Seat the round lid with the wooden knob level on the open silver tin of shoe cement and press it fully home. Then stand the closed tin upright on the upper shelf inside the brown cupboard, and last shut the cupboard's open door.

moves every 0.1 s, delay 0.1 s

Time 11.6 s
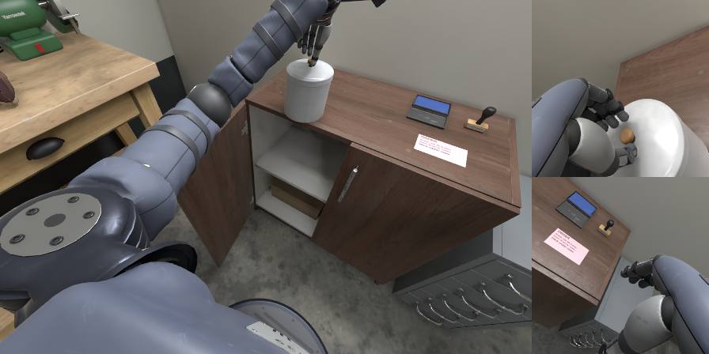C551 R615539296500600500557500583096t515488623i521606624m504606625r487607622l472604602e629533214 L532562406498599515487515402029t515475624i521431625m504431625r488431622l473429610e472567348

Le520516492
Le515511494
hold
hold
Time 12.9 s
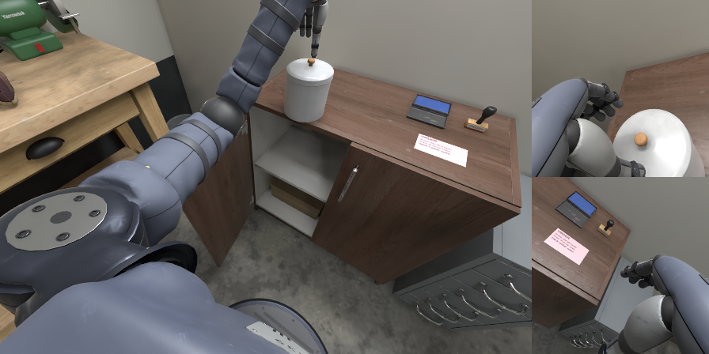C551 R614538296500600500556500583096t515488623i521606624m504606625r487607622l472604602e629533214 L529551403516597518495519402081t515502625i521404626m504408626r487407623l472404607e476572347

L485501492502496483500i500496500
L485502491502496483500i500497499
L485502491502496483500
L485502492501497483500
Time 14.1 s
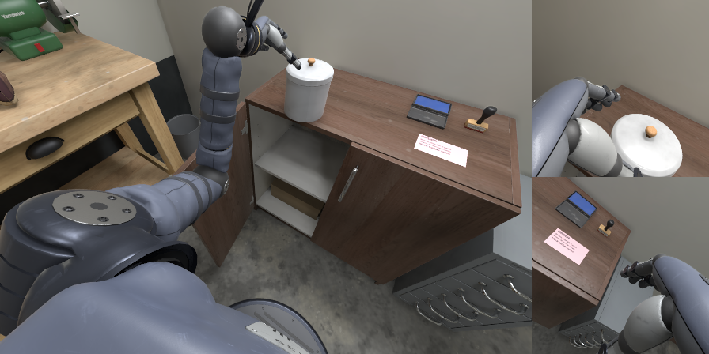C551 R615538296500600500556500583096t515488623i521606624m504606625r487607622l472604602e629533214 L513554394576556533528517406096t515513623i521396625m504394625r487393622l471396602e465607330

L493517496501496483500e500528467
L495523497502496484500e493529463
L497528498502496483500e486529459
L499534500502496483500e481527456
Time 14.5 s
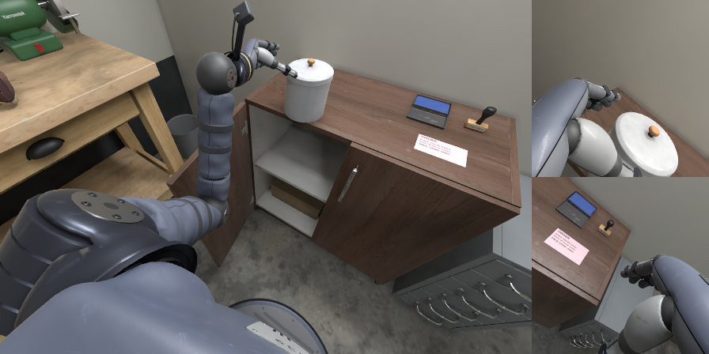C551 R614539296500600500556500583096t515488623i521606624m504606625r487607622l472604602e629533214 L510562392586532539538511408096t515513623i521396625m504394625r487393622l471396602e462622311

L501538501502496483500e479523455
L502539501502496484500e481518458
L503536500502497486500e485513464
L503527500502498489500e491508475
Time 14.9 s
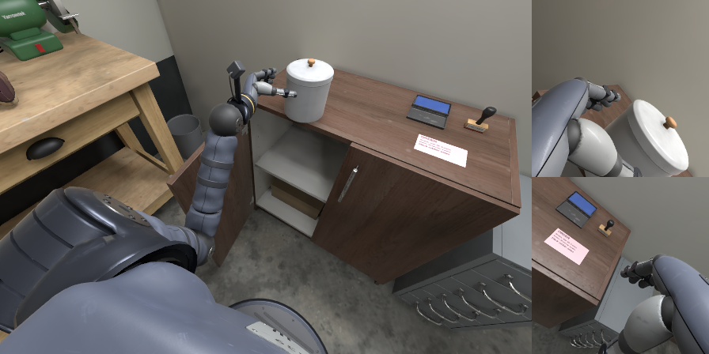C551 R615539296500600500556500583096t515488623i521606624m504606625r487607622l472604602e629533214 L511578393589509545545503411096t515513623i521396625m504394625r487393622l471396602e454630293

L502517500501498493500e496505485
L500508500
L500503500500500499500
hold
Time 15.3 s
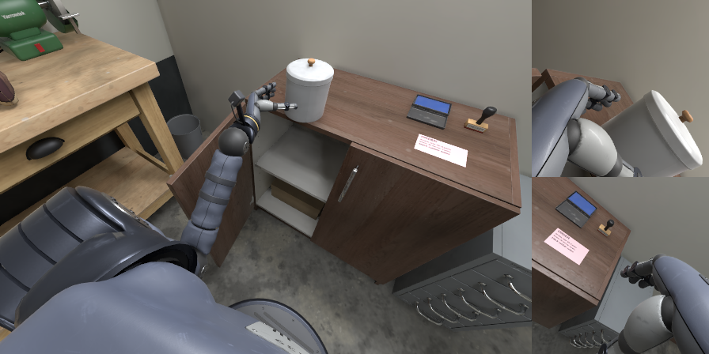C551 R615539296500600500557500583096t515488623i521606624m504606625r487607622l472604602e629533214 L511584393588500547547500412096t515513623i521396625m504394625r487393622l471396602e453632289

hold
L500499500
Lt500503499i500494498m500498500
Lt499510495i500487493m500491496r500496497l500498499
Lt499517490i500479487m500483490r500487492l500493495
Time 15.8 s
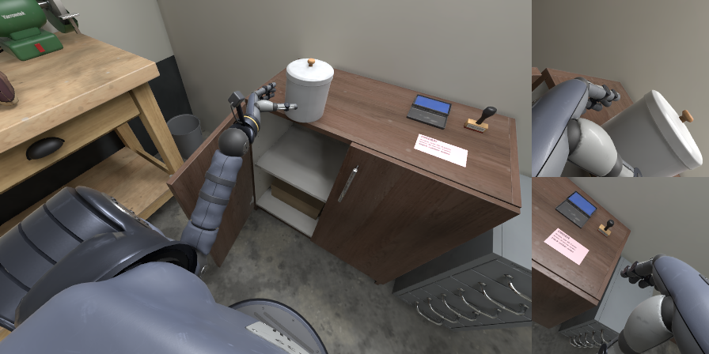C551 R615539296500600500556500583096t515488623i521606624m504606625r487607622l472604602e629533214 L511584393589500546546500411096t515517621i521391623m504391624r487392621l471396602e453632289

Lt502519486i500480485m501482487r500484489l499485488
Lt503514489i500487489m501489491r500485489l498483485
Lt501507493i500494493m500491492l499488489
Lt497502497r500492493
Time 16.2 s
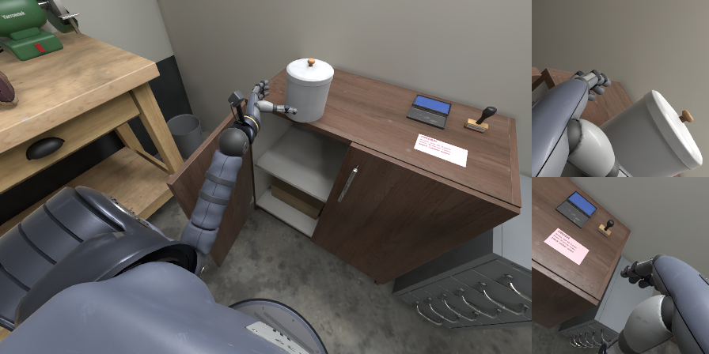C551 R615539296500600500556500583096t515488623i521606624m504606625r487607622l472604602e629533214 L511584393589500546546500411096t517536608i521371608m504373611r487374609l470379588e453632289

Ll499496495
L501500501t500501499l499497496
L506500503e501499505
L513500506e500497510
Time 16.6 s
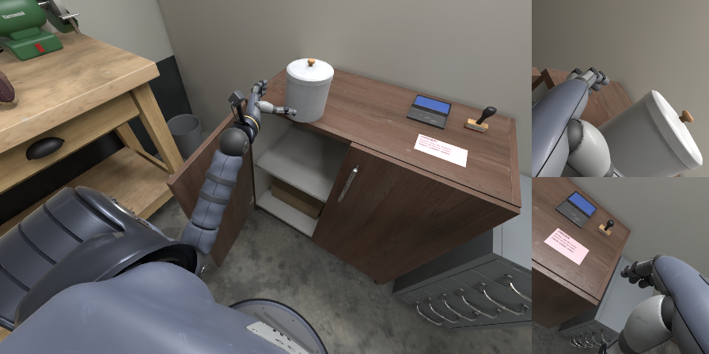C551 R615539296500600500556500583096t515488623i521606624m504606625r487607622l472604602e629533214 L513584394589500546546500411096t515536606i521371607m504370608r487369604l469375583e453631290

L519500510e502495516
L523500513e503494520
L522500512e505494518
L519500510e509495513
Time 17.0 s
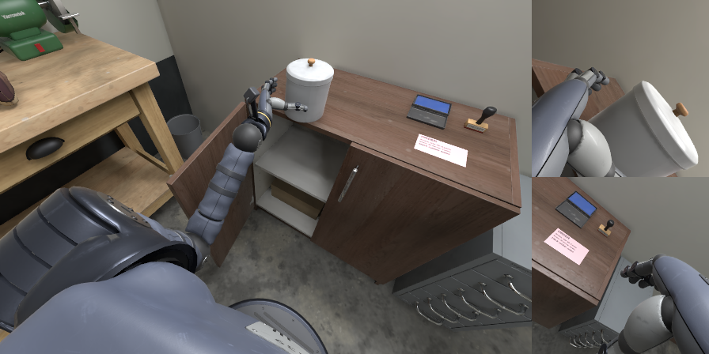C551 R615539296500600500556500583096t515488623i521606624m504606625r487607622l472604602e629533214 L522584398589500546546500411096t515537606i521371607m504370608r487369604l469375583e454629298

L516500508e508495511
L515500508e505495512
L513500507e506496510
L511499506e508497506
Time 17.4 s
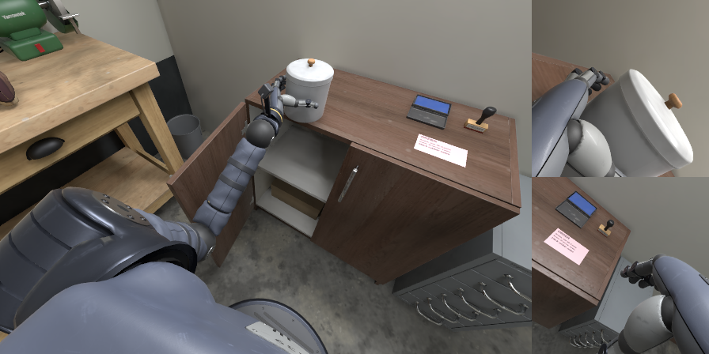C551 R615539296500600500556500583096t515488623i521606624m504606625r487607622l472604602e629533214 L528584402589500546546500411096t515537606i521371607m504370608r487369604l469375583e457627301

L507500503e506498503
hold
hold
hold
hold
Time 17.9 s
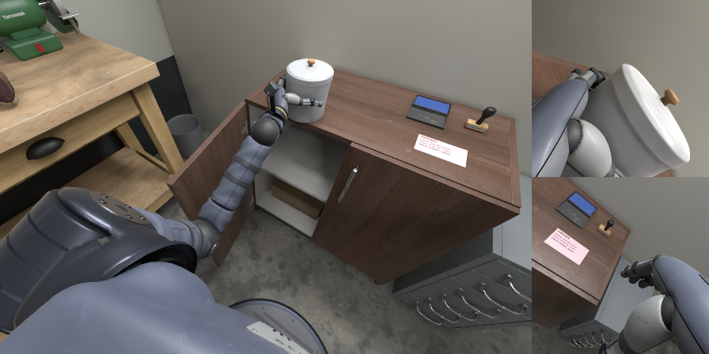C551 R615539296500600500556500583096t515488623i521606624m504606625r487607622l472604602e629533214 L530584403589500546546500411096t515537606i521371607m504370608r487369604l469375583e459627303

Lt500496504i500504504m500504504r500504504l501503504
Lt500495505m500505505r500505505l501504505
Li500504504m500505504r500505504l501503504
Lt500497503i500505504m500505504r500506504l501503504
Lt500497502i500501500m500505504r500506504l501504504
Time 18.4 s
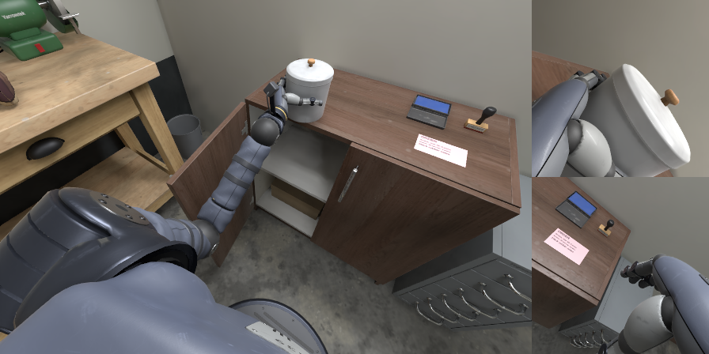C551 R615539296500600500556500583096t515488623i521606624m504606625r487607622l472604602e629533214 L530584403589500547547500411096t515532611i521375611m504375613r487375609l470379588e459627303

Lt500497502i500500499m500500499l501504504
Lt500497502i500499499m500499499r500499499l501504504
Lt500497502
Lt500497502i500499500l500501501
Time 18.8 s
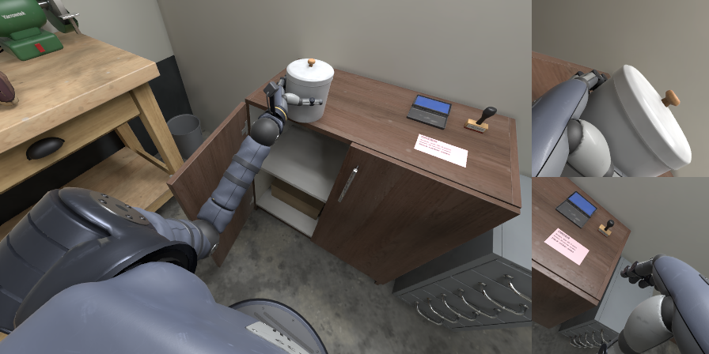C551 R615539296500600500556500583096t515488623i521606624m504606625r487607622l472604602e629533214 L530584403588500547547500412096t516527614i521375611m504374613r487376610l472383592e459627303

Ll501500500
Lt500498501i500499499r500499500l500500499
Lt500498501
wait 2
Ll500499499
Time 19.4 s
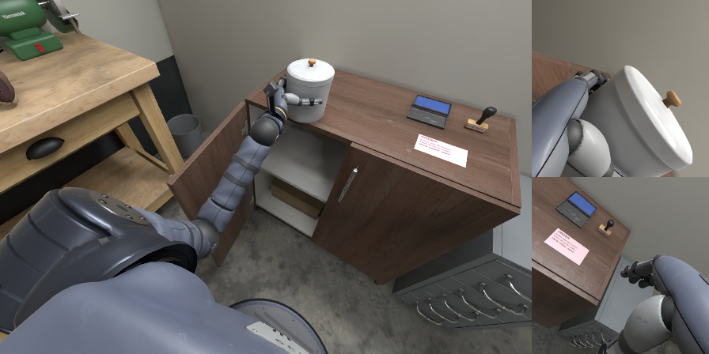C551 R615539296500600500556500583096t515488623i521606624m504606625r487607622l472604602e629533214 L530585403589500547547500411096t515525616i521374610m504375613r487375610l472384593e459627303

Lt500502498m500501500r500501500l500499499
Lt500499501i500503502m500503501r500502501
Lt500498501
hold
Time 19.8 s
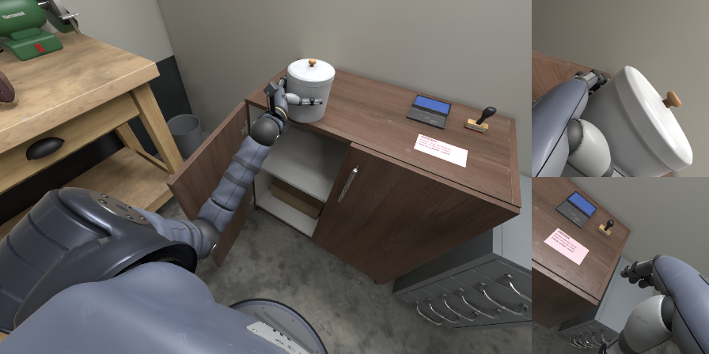C551 R615539296500600500556500583096t515488623i521606624m504606625r487607622l472604602e629533214 L530584403589500546546500411096t515525616i521375611m504376613r487376610l472384593e459627303

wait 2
Li500501500l499500500
Lt500499500
Lm500501501
Li500500501
Li500501501m500501501
Lt500499501m500502501l501500500
Li500501501
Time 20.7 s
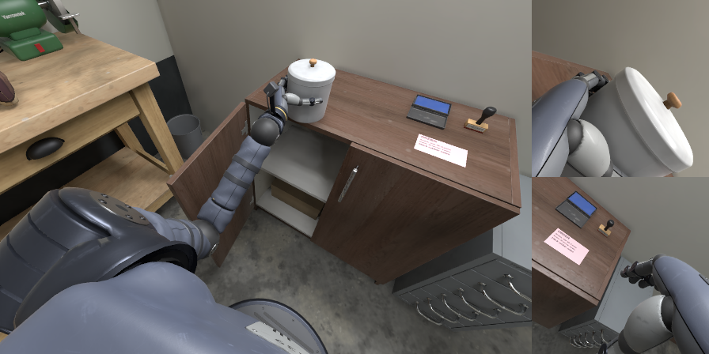C551 R615539296500600500556500583096t515488623i521606624m504606625r487607622l472604602e629533214 L530584403589500546546500411096t516522617i521378613m504378615r487377611l472385594e459627303

Li500501501
Lt500498501m500502501
Lt500497501i500502501
Lt500496501i500502501m500503501l499501500
Lt500495501i500503501m500503501r500501500
Lt500495502i500503502l499500500
Lt500495502i500503502m500503502
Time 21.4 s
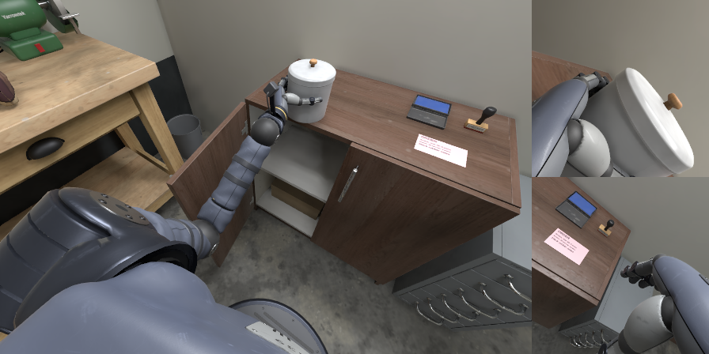C551 R615539296500600500556500583096t515488623i521606624m504606625r487607622l472604602e629533214 L530584403589500546546500411096t516517619i521380614m504379615r487377611l472386595e459627303

Lt500495502i500504502m500504502l500499499
Lt500493502i500505502l501500500
Lt500492503m500505502
Lt500491503i500505503l500499500
Lt500490504i500506503m500505502
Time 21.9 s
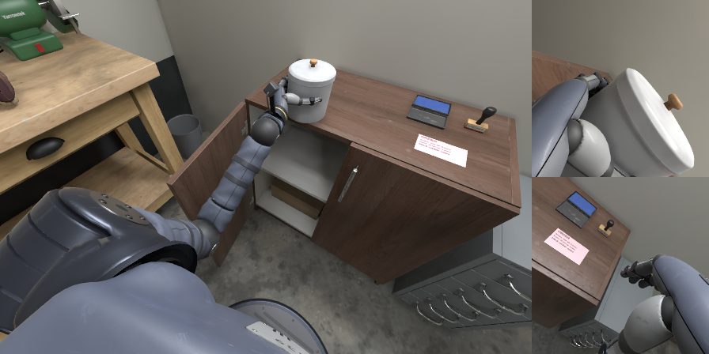C551 R615539296500600500556500583096t515488623i521606624m504606625r487607622l472604602e629533214 L530584403589500546546500411096t515516619i521381615m504380616r487378611l472385594e459627303

Lt500489503i500507503l500501501
Lt501487504m500506502
Lt501486504i500508503l500501501
Lt501485504m500507502
Lt501484504i500509504l500501501
Lt501483504r500501501l500501501
Lt501482504i499510504m500508502
Lt501481504i499511504l500501501
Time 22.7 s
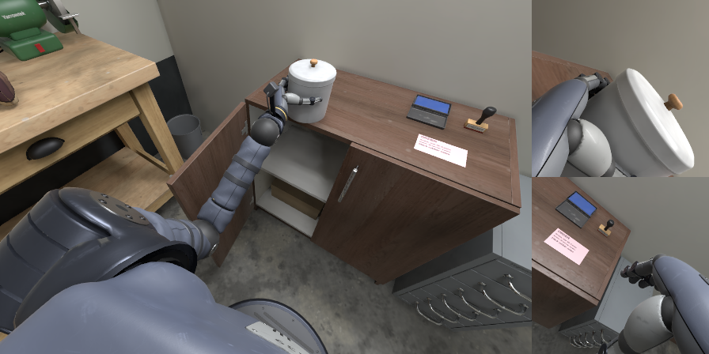C551 R615539296500600500556500583096t515488623i521606624m504606625r487607622l472604602e629533214 L530584403589500546546500411096t516514620i521381615m504381617r488379612l472387596e459627303

Lt501480505r500501501
Lt501479505i500512505m500509503r500502501l500501501
Lt501477505
Lt501475505i500513505r500502501
L500497500
L500494500t501472505i500514506m500510503
L500489501
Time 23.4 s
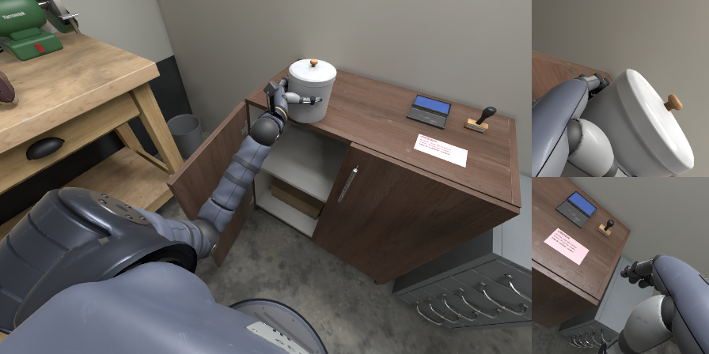C551 R615539296500600500556500583096t515488623i521606624m504606625r487607622l472604602e629533213 L530584403589500546546499411096t514514620i520382616m503381617r487381613l472388597e459627303

L500484500t503471505i500515506m501511503r500502501
L500482499t505470504l500501501
L500482498
L500487498t507470505l499502502
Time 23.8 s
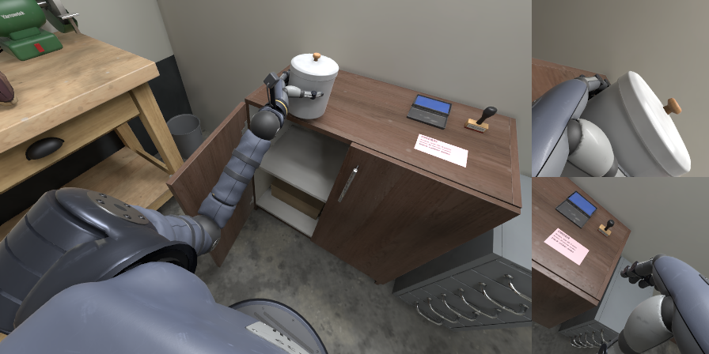C551 R615539296500600500556500583096t515488623i521606624m504606625r487607622l472604602e629533213 L530579403589500546546499411096t512514620i520382616m503381618r487381613l472387596e460625305

hold
hold
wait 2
L499497499t506470505r500502502l499502502
L499496499
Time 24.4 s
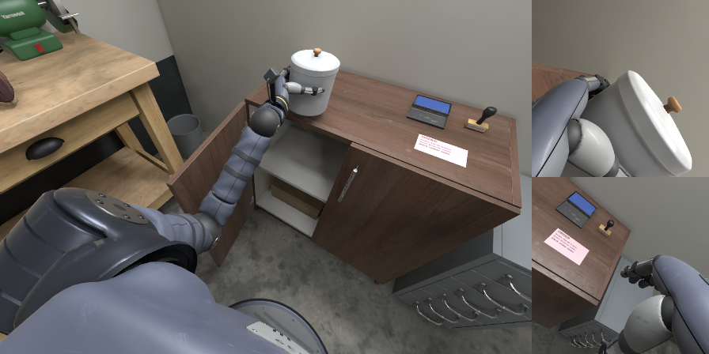C551 R614539296500600500556500583096t515488623i521606624m504606625r487607622l472604602e629533213 L530577403589500546546500411096t514514620i519382616m503381618r487381613l472388597e460625307

hold
Lr500504502l499502501
hold
hold
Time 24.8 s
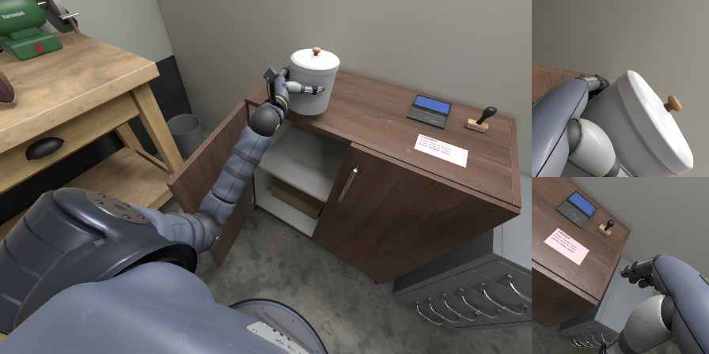C551 R615539296500600500556500583096t515488623i521606624m504606625r487607622l472604602e629533213 L530577403589500546546500411096t516515620i519383616m502382618r486382615l471390598e460625307

L497497495
L494497490t501469505i502513505m502509502l499500500
L491496484
L488496479e486506489
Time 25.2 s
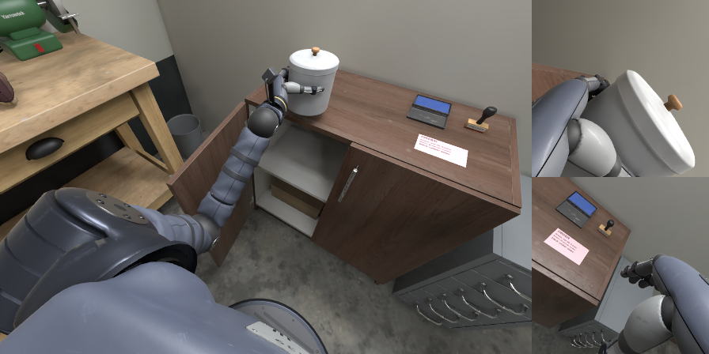C551 R615539296500600500556500583096t515488623i521606624m504606625r487607622l472604602e629533213 L528576400589500546546500411096t516515620i519383617m502382618r486383615l471390598e458626304

L487496474501502499500
L486497470501503499500
L486498468501503499500
L488498468501503500500t501469505m503509502
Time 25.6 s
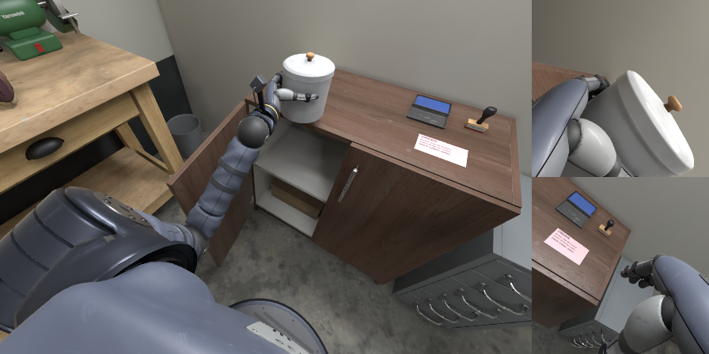C551 R615539296500600500556500583096t515488623i521606624m504606625r487607622l472604602e629533213 L522576388590500544544500410096t515515620i519383617m502382618r486383615l471390598e450629297

L489498469501504499500e477504481
L488498469501504499500e475502480
L487500468501503499500e476502477
L488504469501504499500e476502474
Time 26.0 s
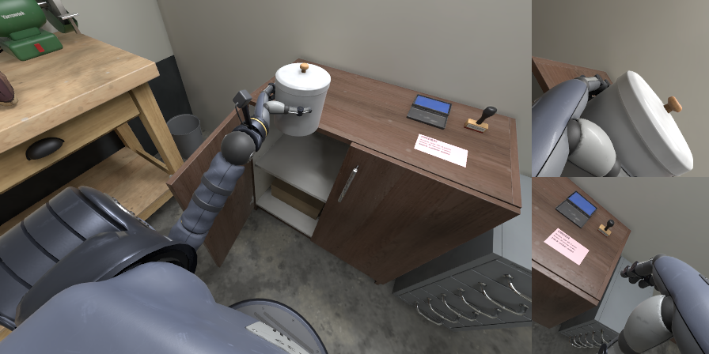C551 R614539296500600500556500583096t515488623i521606624m504606625r487607622l472604602e629533213 L518576376592499540540500408096t514515620i519383617m503382618r486382615l471389598e442630290

L490514473501504499500e476501469
L491523478501504499500e476499465
L494533487501503500500t503468505i502512504l499502501e481497466
L498538495501503500500
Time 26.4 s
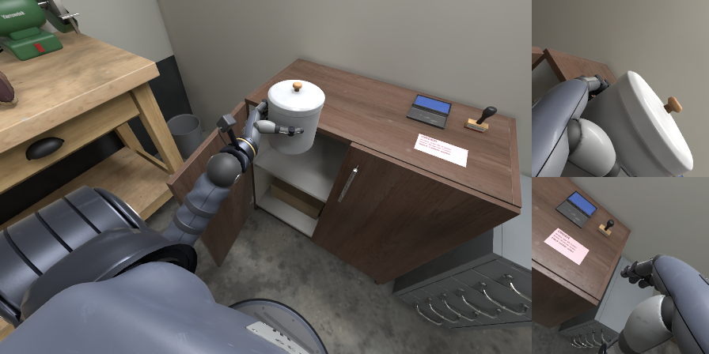C551 R615539296500600500556500583096t515488623i521606624m504606625r487607622l472604602e629533213 L513584364594498535535501406096t514515620i520383617m503382618r487382615l471389598e430630273

L500541499501503499500
L500541500501503499500
L500540500
L500540500500502499500
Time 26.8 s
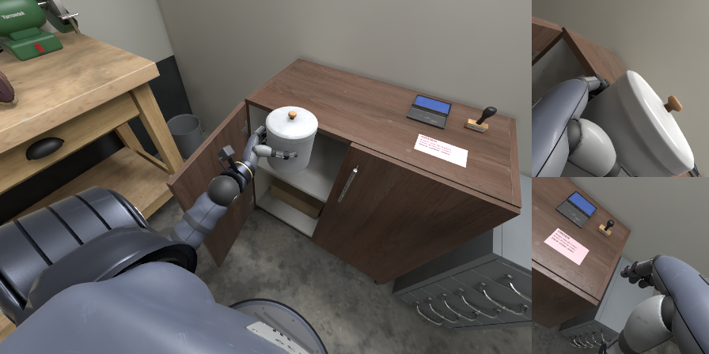C551 R614539296500600500556500583096t515488623i521606624m504606625r487607622l472604602e629533213 L513601363595498531531501405096t515515620i520383616m503382618r487383615l471390598e427629266

L500540499500503499500
L500540499
L500539500501502499500
L500537500501502499500
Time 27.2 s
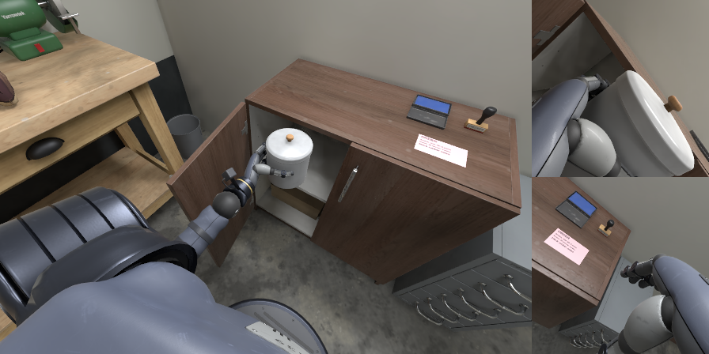C551 R615539296500600500556500583096t515488623i521606624m504606625r487607622l472604602e629533213 L513620363596497528528501404096t515515620i520383616m503382618r487383615l471390598e427629263

L499530500501502500500
L500524499500502500500
L500516499
L500510500
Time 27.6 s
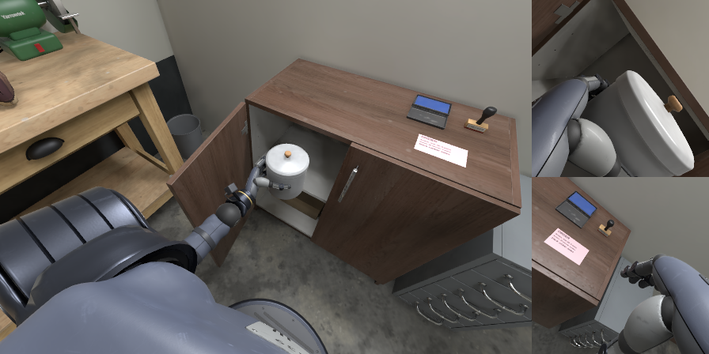C551 R615539296500600500556500583096t515488623i521606624m504606625r487607622l472604602e629533213 L513636363597497525525501403096t515515620i520383616m503382618r487383615l471390598e427629264

L500503500
hold
hold
R500501499 L500500500t501468504i502511504m502508501r501503502l500502501
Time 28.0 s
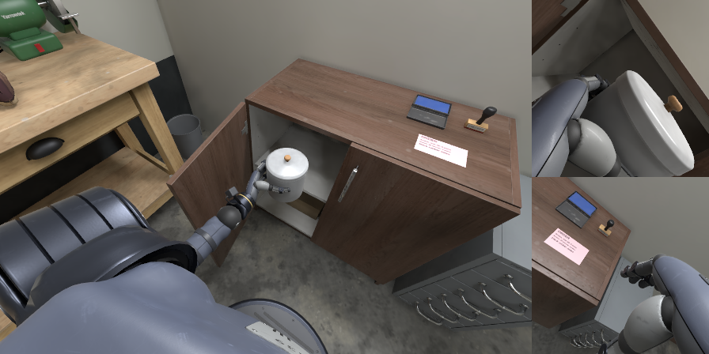C551 R615539296500600500556500583096t515488623i521606624m504606625r487607622l472604602e629533213 L513638363597497525525501403096t515515620i520383616m503382618r487383615l471390598e428629264

R500507499e500508500 L500505500e501508500
R500515499e500516500 L500513499e501517499
R500522499e500522500 L500520499m502508502r500505502e501521499
R500524499e501523499 L500523500e501521500
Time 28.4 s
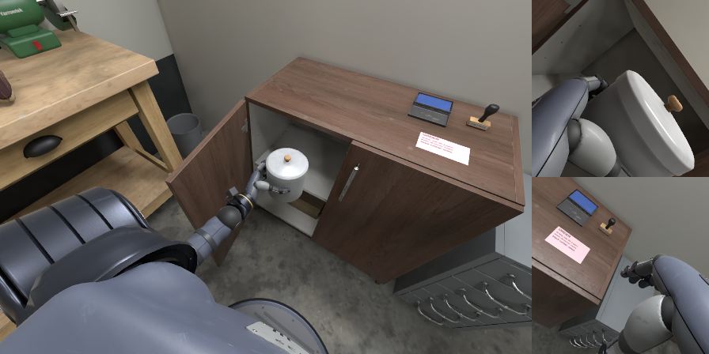C551 R615539296500600500556500583096t515488623i521606624m504606625r487607622l472604602e629535213 L513638363597497525525501403096t515515620i520383616m503382618r487383615l471390598e428630264

R500523499e500522499 L500522500e501521501
R500521499e500521500 L500520499e500521500
R499520499e500520500 L500518499e500521500
R499520499e500520500 L500518500e500521500
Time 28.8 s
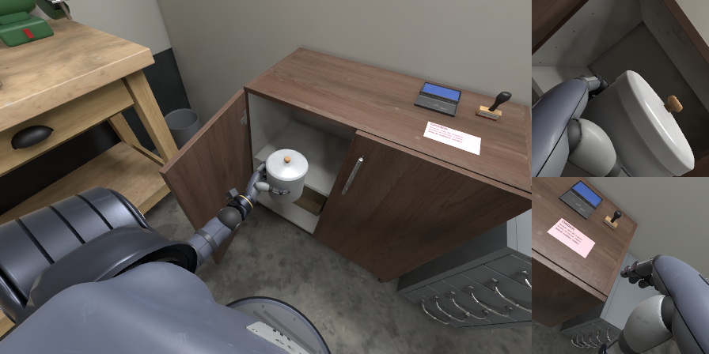C551 R615540296500600500557500582096t515488623i521606624m504606625r487607622l472604602e629535213 L513639363597497525525502403096t515515620i520383616m503382618r487383615l471390598e428630264

R500520499e500521500 L499518500e500521500
R500519499e500520501 L500517500e500521500
R500514499e499518502 L500513499t501467505r500504501e498520500
R500506499 L500505499e499512500
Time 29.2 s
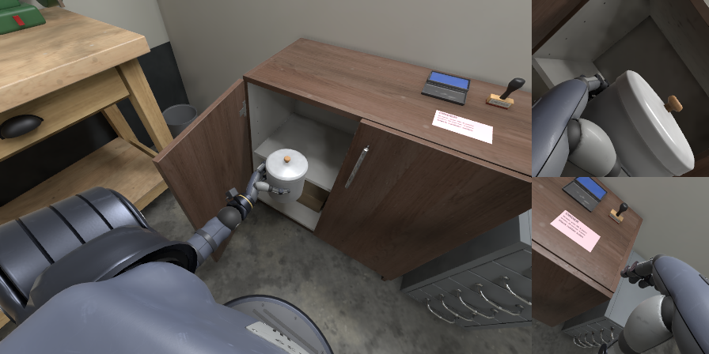C551 R615540296500600500557500582096t515488623i521606624m504606625r487607622l472604602e629534213 L513639363597497525525501403096t515515620i520383616m503382618r487383615l471390598e428630264

Le500503500
L500497500501500499500r500502501l500503502
hold
R500501500
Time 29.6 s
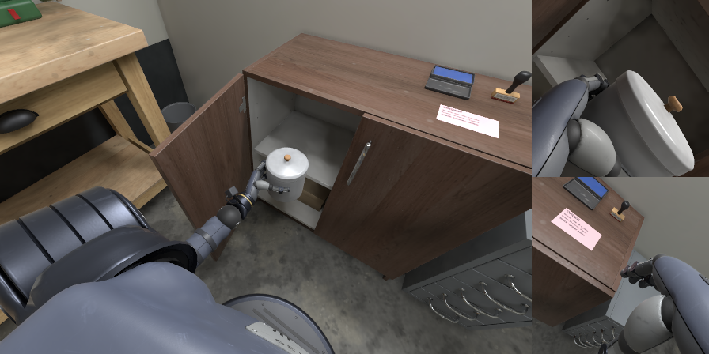C551 R615539296500600500556500583096t515488623i521606624m504606625r487607622l472604602e629533213 L513638363597497525525502403096t515515620i520383616m503382618r487383615l471390599e428629264

hold
L502498502
L504498506
L508499512
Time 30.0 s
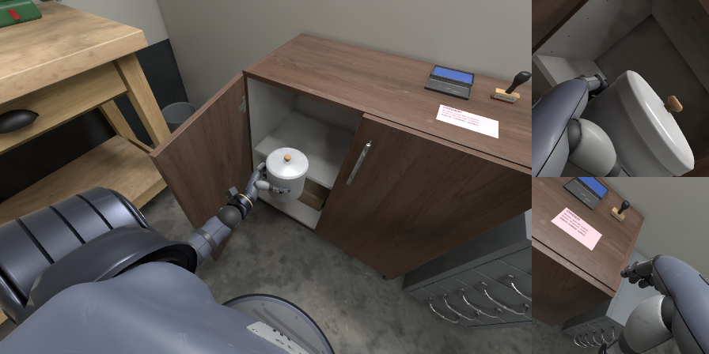C551 R615539296500600500557500583096t515488623i521606624m504606625r487607622l472604602e629533214 L513637364597497525525502403096t515515620i520383616m503382618r487383615l471390599e429629265

L511500518
L516499524
L520499528500500500500
L522499532500500501500
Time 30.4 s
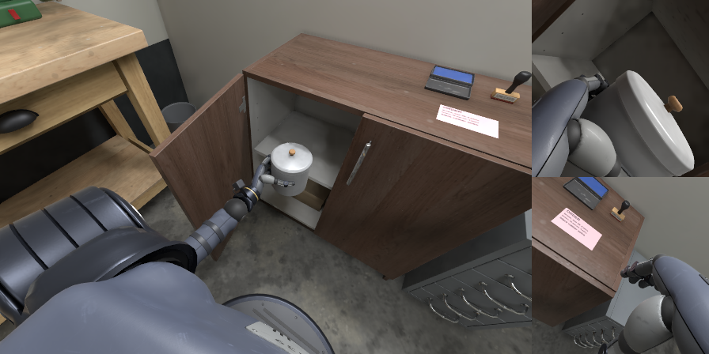C551 R615539296500600500556500583096t515488623i521606624m504606625r487607622l472604602e629533213 L519638373597497525525502403096t515515620i520383616m503382618r487383615l471390599e435631275

L522500533
L522499534
L523498534t501466505i502510504m502507502r501503501
L523498534
